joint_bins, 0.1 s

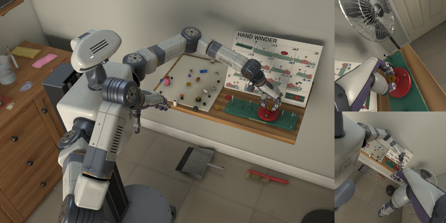R joints -67 130 126 118 -49 89 -172, 299 -117 458, -1 0 -100, 18 98 0, 96, tips 15 -12 123, 21 106 124, 4 106 125, -13 107 122, -28 104 102. L joints 77 68 -89 83 71 -44 24, 626 453 62, 0 1 -100, -100 -2 0, 18, tips 15 -30 124, 24 -63 125, 7 -63 125, -10 -40 58, -21 -40 53. Torso joints 695. Base. Camera 681 -744 1186, -32 64 -70, 93 36 -9

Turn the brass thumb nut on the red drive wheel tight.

128 128 128 128 128 128 128 255 128 128 128 128 128 128 128 128 128 128 128 128 128 128 128 124 126 134 117 158 125 79 9 128 128 128 128 128 128 128 128 128 128 128 128 128 128 128 128 128 128 128
